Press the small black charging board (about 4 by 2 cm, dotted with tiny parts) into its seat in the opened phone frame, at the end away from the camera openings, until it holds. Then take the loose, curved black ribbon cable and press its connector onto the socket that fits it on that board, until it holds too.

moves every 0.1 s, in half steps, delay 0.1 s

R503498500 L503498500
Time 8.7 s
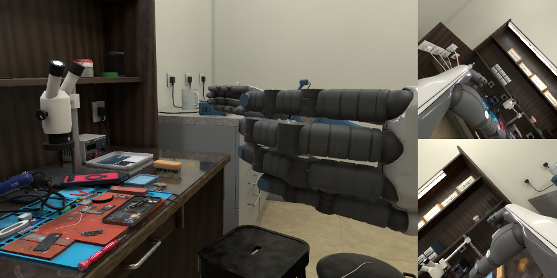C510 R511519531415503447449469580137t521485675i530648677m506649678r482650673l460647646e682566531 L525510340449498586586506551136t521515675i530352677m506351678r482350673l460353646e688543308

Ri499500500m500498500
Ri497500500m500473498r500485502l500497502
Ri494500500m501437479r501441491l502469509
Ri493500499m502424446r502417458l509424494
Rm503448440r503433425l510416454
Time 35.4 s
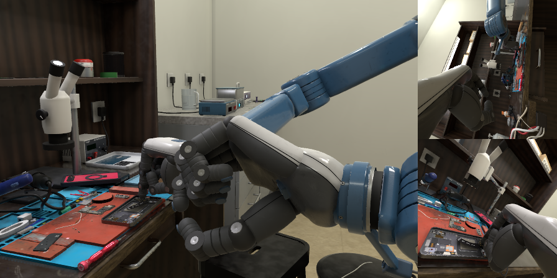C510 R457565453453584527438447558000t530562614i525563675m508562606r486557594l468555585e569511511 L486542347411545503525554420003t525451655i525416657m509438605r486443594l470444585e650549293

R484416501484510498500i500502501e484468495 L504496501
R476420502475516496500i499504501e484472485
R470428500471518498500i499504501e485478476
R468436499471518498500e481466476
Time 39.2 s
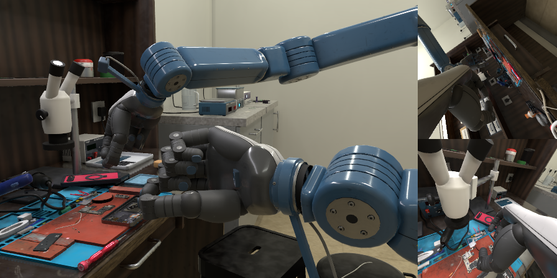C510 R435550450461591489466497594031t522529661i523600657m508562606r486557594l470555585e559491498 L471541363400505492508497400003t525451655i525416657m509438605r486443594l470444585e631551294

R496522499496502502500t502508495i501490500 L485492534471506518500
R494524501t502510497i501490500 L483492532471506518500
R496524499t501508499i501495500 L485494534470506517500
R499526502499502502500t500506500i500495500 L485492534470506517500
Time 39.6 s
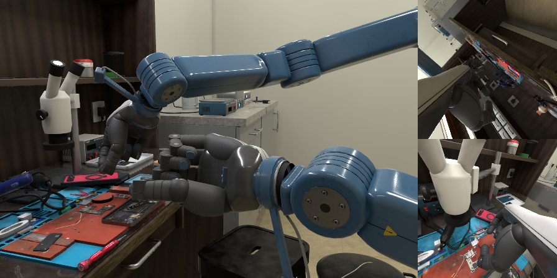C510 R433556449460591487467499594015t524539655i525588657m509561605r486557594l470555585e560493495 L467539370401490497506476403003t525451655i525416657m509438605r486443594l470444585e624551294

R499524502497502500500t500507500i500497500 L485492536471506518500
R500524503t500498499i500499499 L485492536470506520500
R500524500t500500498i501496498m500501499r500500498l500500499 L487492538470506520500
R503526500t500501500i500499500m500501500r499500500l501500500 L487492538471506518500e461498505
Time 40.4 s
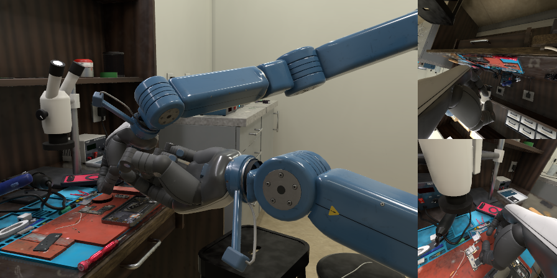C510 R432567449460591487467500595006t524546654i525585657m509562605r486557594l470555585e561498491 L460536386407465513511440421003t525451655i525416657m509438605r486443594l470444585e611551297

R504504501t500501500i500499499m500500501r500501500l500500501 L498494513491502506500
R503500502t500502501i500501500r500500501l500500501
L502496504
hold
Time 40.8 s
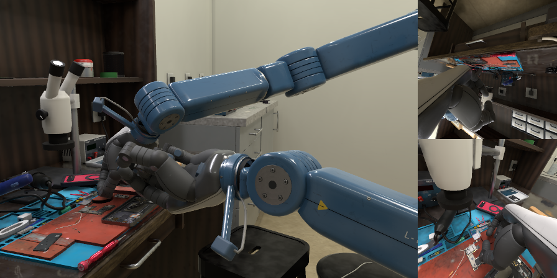C510 R432569449460591487468500595004t524548655i525584656m509562605r486557594l469556585e561498491 L459535388409463516513436425003t525451655i525416657m509438605r486443594l470444585e610551297

hold
hold
R503504500
R506512499
R506516499
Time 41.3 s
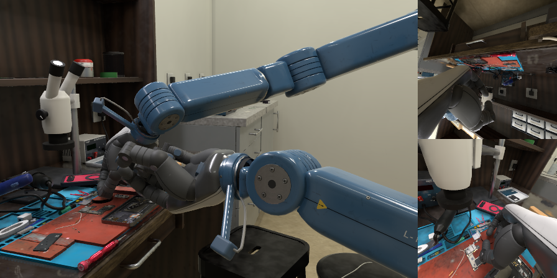C510 R432570449460591487468500595004t524549655i526585657m509562605r486557594l469556585e561499490 L459535388409463516513436425003t525451655i525416657m509438605r486443594l470444585e610551297

R504514501499500502500
R502510501
R503506502
hold
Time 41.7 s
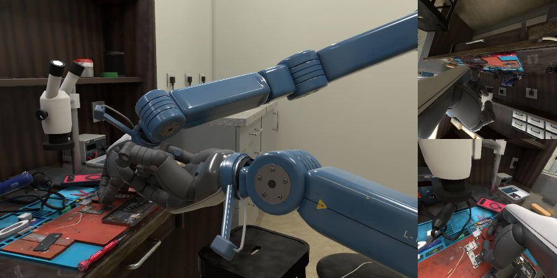C510 R432573449460591486467500595004t524549655i526585657m509562605r486557594l469556585e562500489 L459535388409463516513436425003t525451655i525416657m509438605r486443594l470444585e610551297

hold
hold
Rt500503500i500497500
Rt500505500i500495500
hold
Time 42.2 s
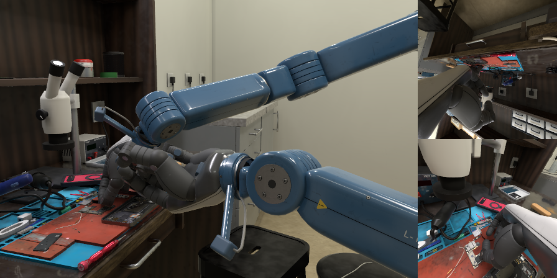C510 R433573449460591486467500595000t524551655i526582657m509562605r486557594l469556585e562500489 L459535388409463516513436425003t525451655i525416657m509438605r486443594l470444585e610551297

Rt500504500i501495500
Rt500503500i501495500
Rt500504500i501495500
Rt500504500i500496500
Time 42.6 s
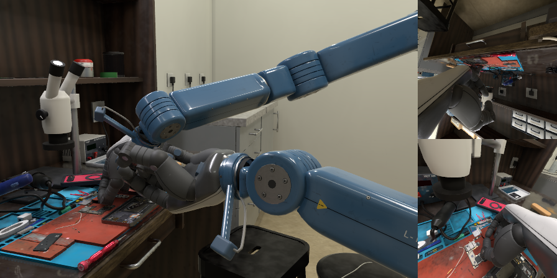C510 R433573449460591486467500595000t524556655i527577657m509562605r486557594l469556585e562500489 L459535388409463516513436425003t525451655i525416657m509438605r486443594l470444585e610551297

Rt500500499i500499499
Rt500503498i500496498m500500499r500500498l501500498
Rt501507496i501492496m500500496r500500496l501500496
Rt501512494i502488494m500500495r500500496
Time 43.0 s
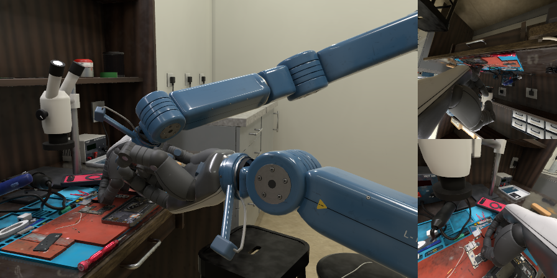C510 R433573449460591486468500595000t524558654i527574656m509561603r486557592l470556583e562500489 L459535388409463516513436425003t525451655i525416657m509438605r486443594l470444585e610551297

Rm500500495r500500496l501501496
Rt502511494m500500495r500500496l501501496
Rm500500496r500500496
Rm500500496r500501496l500501497
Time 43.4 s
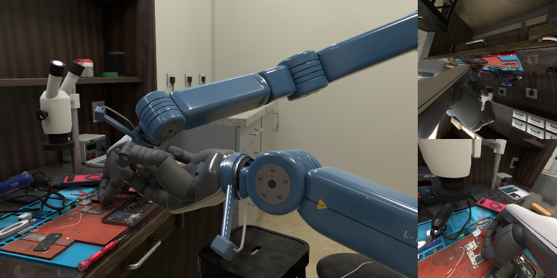C510 R433573449460591486468500595000t524558654i527574657m509562597r486557587l470557578e562500489 L459535388409463516513436425003t525451655i525416657m509438605r486443594l470444585e610551297

R503494500m500500496r500501496l500501497 L503498502499500502500
R503488500m500500496r500501496l500501497
R506478502498500499500m500500496r499501496l500501497 L505498506496502502500
R508472506497500498500 L506496509495502504500
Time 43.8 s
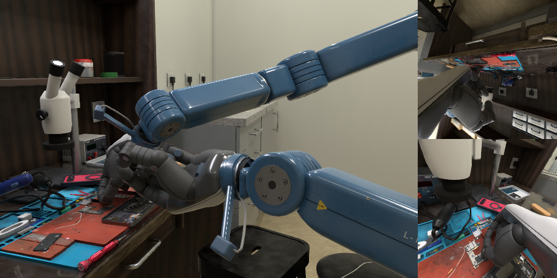C510 R433571449460591486468500595000t524558654i527574657m509562592r486558582l469558574e562500490 L460535389409463517513435425003t525451655i525416657m509438605r486443594l470444585e609551296

R520464513492502497500m500502498r499502498l500501498e500486537 L508498513494502505500
R540454523486504495500e499478572 L510500517494502505500
R559450532479506492500e503476595 L513500520491502506500
R569454535477506488500m500501499r500502499e512488594 L515498524488502509500
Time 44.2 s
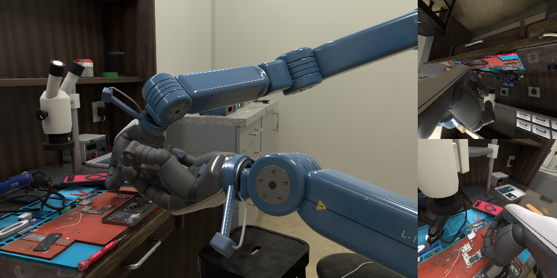C510 R440563452461590479471509595000t524558654i527574657m509564590r485560580l469559572e562496506 L461536392411460521514431429003t525451655i525416657m509438605r486443594l470444585e609551297

R570460533474506485500e519500587 L515500526487502510500
R564464531469506484500 L514502531484502511500
R553464530466508482500 L516502535483502512500
R542468527464508481500 L520504537482504514500
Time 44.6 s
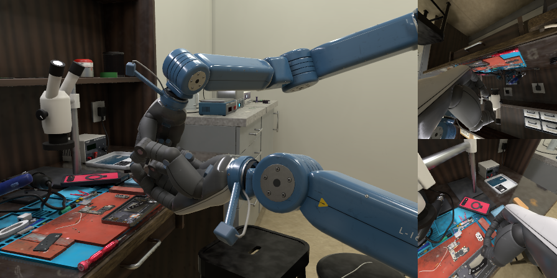C510 R454555458468587463478531592000t524558654i527574657m509564589r486561579l469559572e568497524 L464536399415455527519425436003t525451655i525416657m509438605r486443594l470444585e610553300

R536468522464510481500 L521504538480504513500
R534468521463510482500 L523504542478504513500
R532470521465508484500 L524504548475504516500e493512522
R529472522465508484500 L523506555474506518500e492512524
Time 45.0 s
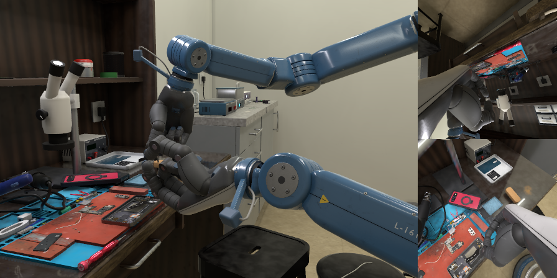C510 R461549461473579444490555583000t524558654i527574657m509564589r486561579l469559572e573501533 L469537408421452537526418448003t525451655i525416657m509438605r486443594l470444585e610555303

R520474517465510484500 L519506562473506520500
R510476510463510482500 L513508570473504520500e470510530
R502478507465508484500 L508510576470504520500
R498480506465508484500 L504512581468504519500e452506534
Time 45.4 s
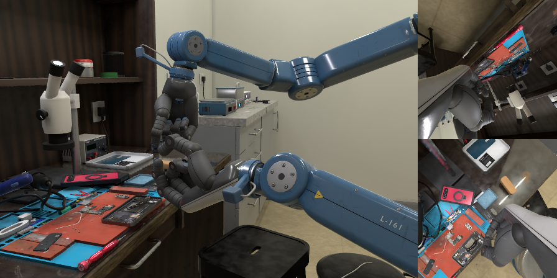C510 R463543462477565428503574567000t524558654i527574657m509564589r486561579l469559572e576503536 L472539423429449550537414465003t525451655i525416657m509438605r486443594l470444585e606558310

R496482505464510485500 L503512585470504517500e447506537
R496480505464510485500 L503512585471504518500e441500535
R498482506467510488500 L502508587471504518500e436496535
R499482504470508487500 L498504586470502517500e433494539
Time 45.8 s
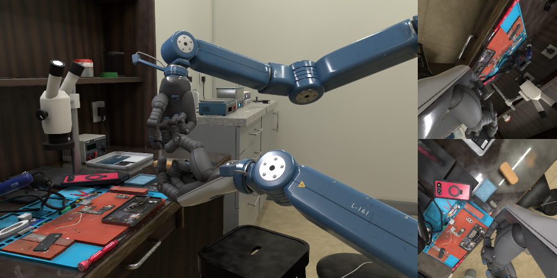C510 R462539462477548415516588545000t524558654i527574657m509564589r486561579l469559572e577506536 L472543442438452562549414483003t525451655i525416657m509438605r486443594l470444585e596559318

R500486503476508489500 L495496579475502514500e426486535
R500488503482506494500 L493490565482502511500e431480525
R502494501490502497500 L493486545487502508500e446484519
L496490529490502503500e464490515
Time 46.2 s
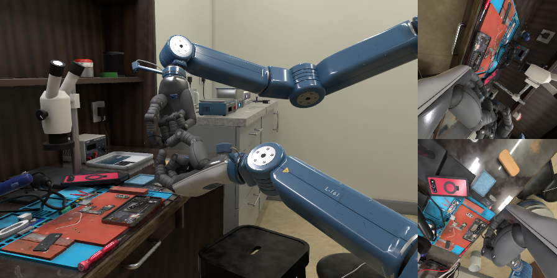C510 R462537462476537410523592532000t524558654i527574657m509564589r486561579l469559572e577508535 L470542456443456569557418495003t525451655i525416657m509438605r486443594l470444585e584558325

R503496500 L498492516e477492508
hold
hold
hold
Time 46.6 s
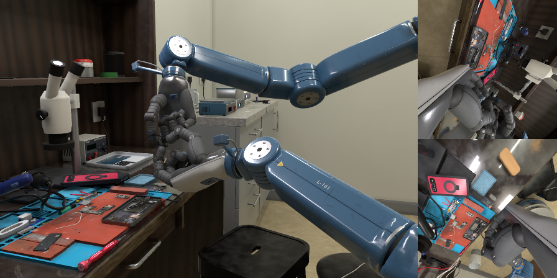C510 R462536462476537410523592532000t524558654i527574657m509564589r486561579l469559572e577508535 L470541458443457570557418496003t525451655i525416657m509438605r486443594l470444585e582557325

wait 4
L503498500
hold
hold
hold
L499494502500502500500
L495492506500504497500
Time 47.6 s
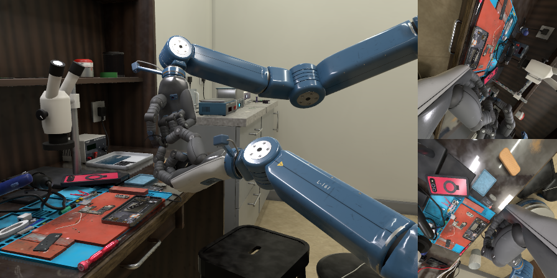C510 R462536462476537410523592532000t524558654i527574657m509564589r486561579l469559572e577508535 L470541458443457570556418496003t525451655i525416657m509438605r486443594l470444585e582556325

L491490508498504496500
L489490512499504494500
L490488513499504494500
L492488514498504496500e456472495
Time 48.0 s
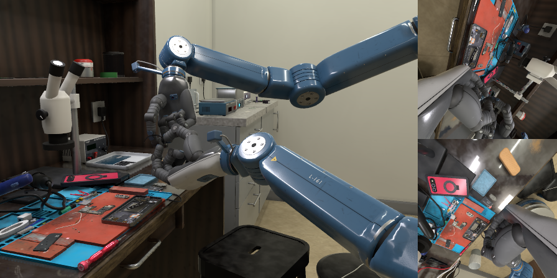C510 R462536462476537410523592532000t524558654i527574657m509564589r486561579l469559572e577508535 L468540460444459572554416494003t525451655i525416657m509438605r486443594l470444585e576553324

L496490515e460474497
L498494516e468480503
L500494513e480490507
L500494507
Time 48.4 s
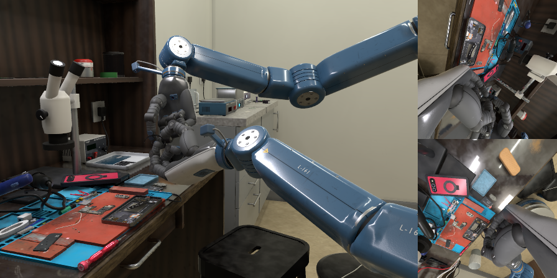C510 R462536462476537410523592532000t524558654i527574657m509564589r486561579l469559572e577508535 L466539463444460573553415494003t525451655i525416657m509438605r486443594l470444585e570549324

hold
hold
hold
L503496502
L504496505t500498500i500502500
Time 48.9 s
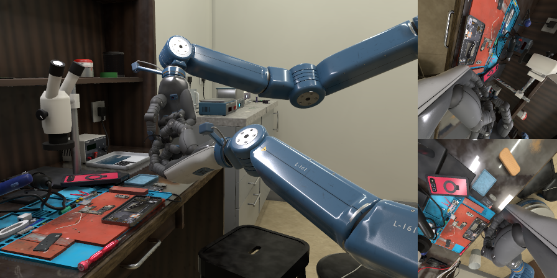C510 R462536462476537410523592532000t524558654i527574657m509564589r486561579l469559572e577508535 L466538463444460573553415494003t525451655i525416657m509438605r486443594l470444585e569549324

Lt500495500i501505500
hold
L502496501t500496500i501505500
Lt500497500i500505500
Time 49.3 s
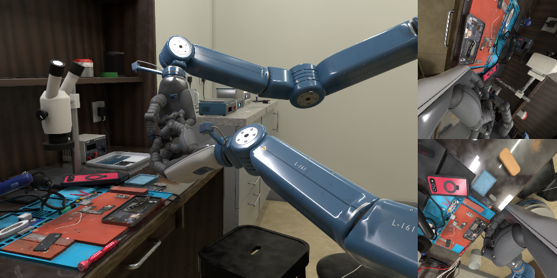C510 R462536462476537410523592532000t524558654i527574657m509564589r486561579l469559572e577508535 L466538464444460573553415494000t525447655i526420657m509438605r486443594l470444585e569549325

Lt500497500i500505500
Lt500496500i500504500
Lt500496500
Lt500499499i500502499
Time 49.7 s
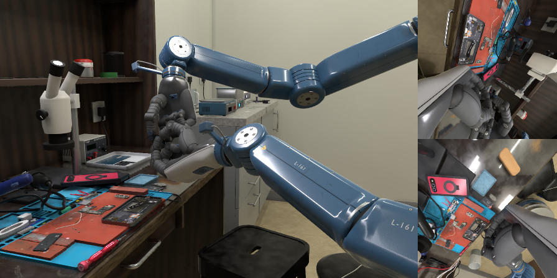C510 R462536462476537410523592532000t524558654i527574657m509564589r486561579l469559572e577508535 L466538464444460573553415494000t525443655i526425657m509438605r486443594l470444585e569549325

Lt500496497i501507496m500500497r500500497l500500497
Lt501492494i502511493m500501495r500500496l501500496
Lt501490495r500500496
Li502511494m500500495r500500496l501499496
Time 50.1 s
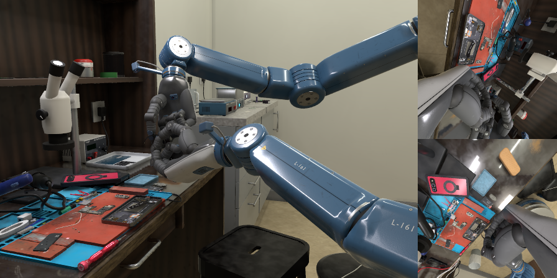C510 R462536462476537410523592532000t524558654i527574657m509564589r486561579l469559572e577508535 L466538464444460573553415494000t524443654i527426657m509439601r486443590l470444581e569549325

Rt502508496i502492495 Lm500500495r500500496
Rt501503499i501497499 Lt502489495m500500496r500499496l501499497
Rt500499500i500501500 Lm500500496r500499496l500499497
Lt502489494m500500496r500499496l500499497
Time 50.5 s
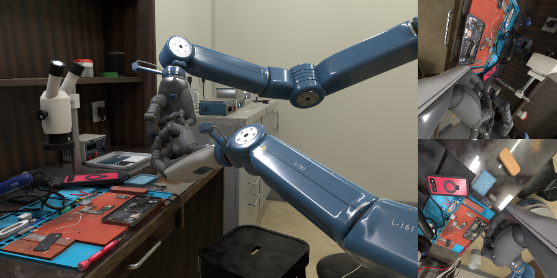C510 R462536462476537410523592532000t524558654i527574657m509564589r486561579l469559572e577508535 L466538464444460573553415494000t524442654i526426657m510439596r486443586l470443577e569549325

Rt500498500i499502500 Lm500500496r499499496l500499497
Rt500497500i499504500m500500503r500499502l500499502 Lm500499497r499499497l500499497
Rt500494500i499507500m500498509r501495505l501496504
Rt500493500i499508500m500499506r500497508l501497507 Lm500498498r500498498
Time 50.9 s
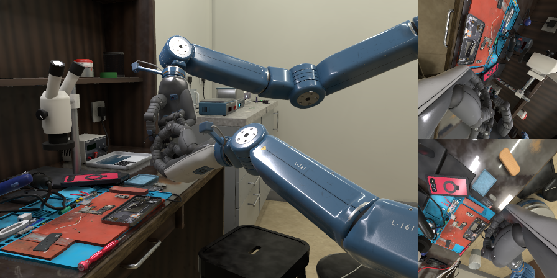C510 R462536462476537410523592532000t524555654i526578657m509564591r486560581l469558573e577508535 L466538464444460573553415494000t524442654i527426657m510438591r486442581l469441573e569549325

Rt500496500m499499509r500499505l501499504
Rm499499507r500500503l501500503
R503498502m500499507r500500503l501500502 Lr499498499
R502496507m500500503l500500502
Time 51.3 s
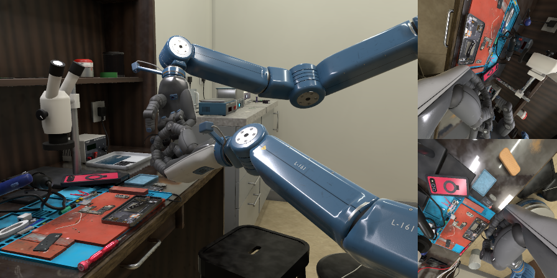C510 R462536462476537410523592532003t524549654i525585657m509562602r486557588l470556579e577508535 L466538464444460573553415494000t524442654i527426657m510436589r486440580l469441573e569549325

R499494514m500500503r500500503l500500502 L503498500501500498500
R496490529r500500503l500500502 L501500498504498495500
R496488542r500500503l501500503 L501502496507496490500
R499494547r500500503e501484516 L502504494515494484500
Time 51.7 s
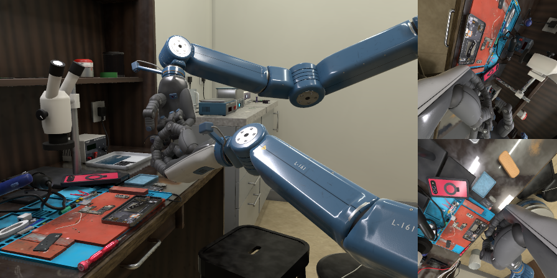C510 R461536466476537410523592532002t524550654i525585657m509561605r486557592l469556582e577507537 L466538464442460572550414493000t524442654i527426657m510436589r485439579l469441572e570550325

R503502545l501500502 L500504490521490476500
R507512543l500500501 L498504489523488472500
R511518541 L498506489524488471500
R512518537 L498506489524488471500
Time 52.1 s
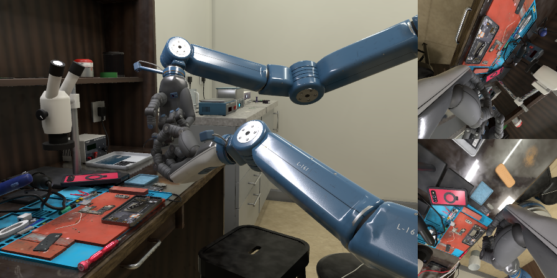C510 R461537476476537410523592532002t524550654i525585657m509561605r486557594l470556584e580507541 L465540461431462561535408483000t524442654i527426657m510436589r485439579l469441572e573553328

R512514531 L497504488524488471500e517520528
R508510523 L497502488523488472500e516520529
R505506514 L498504489524488471500e514516528
R504500505 L497504488524486471500e510514527
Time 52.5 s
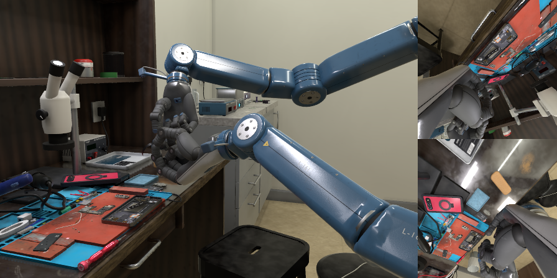C510 R463540482476537410523592532002t524550654i525585657m509561605r486557594l470555585e582508543 L463542458419468549517407468000t524442654i527426657m510436589r485439579l469441572e577557332

L494504488524486471500e508512526
R503498500 L495504486523488472500e508512526
L497502488523488472500
L497504488524488471500
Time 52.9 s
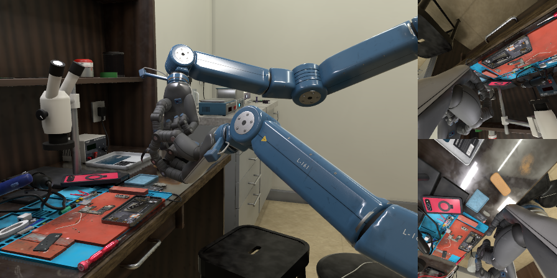C510 R463541482476537410523592532002t524550654i525585657m509561605r486557594l470555585e582508544 L462544454409479536502412453000t524442654i527426657m510436589r485439579l469441572e579559337

L492502487524488471500
L491506488524488471500
L490508487523488472500
L488512486523488472500e504510531
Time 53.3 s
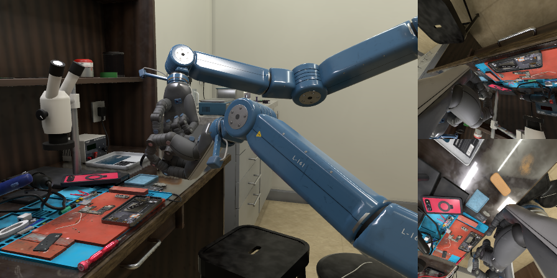C510 R463541482476537410523592532002t524550654i525585657m509561605r486557594l470555585e582508544 L460546451403494525488423437000t524442654i527426657m510436589r485439579l469441572e580561341

L487512488524488471500e503508532
L487514488524486471500
L485512486523486472500
L486512485523488472500
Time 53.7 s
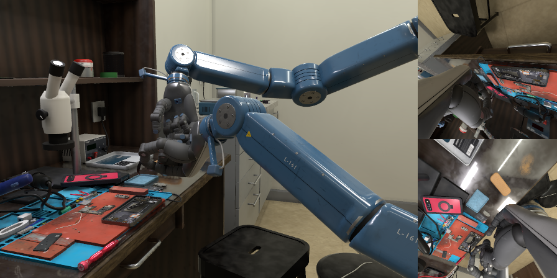C510 R463541482476537410523592532002t524550654i525585657m509561605r486557594l470555585e582508544 L456551448402511517480439423000t524442654i527426657m510436589r485439579l469441572e581562347

L486512485524488471500
L485514486524488471500
L487516488523488472500e496504529
L492522491522490474500e500506530
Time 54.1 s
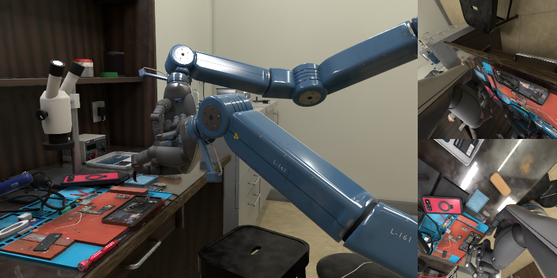C510 R463541482476537410523592532002t524550654i525585657m509561605r486557594l470555585e582508544 L453555445405529512476458412000t524442654i527426657m510436589r485439579l469441572e581563351

L497526498521490476500
L498520499513492482500
L501512498508494489500
L501504498
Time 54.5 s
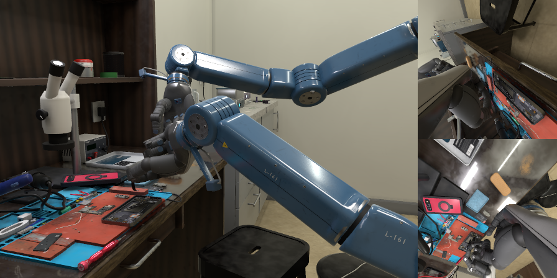C510 R463541482476537410523592532002t524550654i525585657m509561605r486557594l470555585e582508544 L452560444410543511476474406000t524442654i527426657m510436589r485439579l469441572e582564355

hold
hold
hold
hold
L503502500502502501500
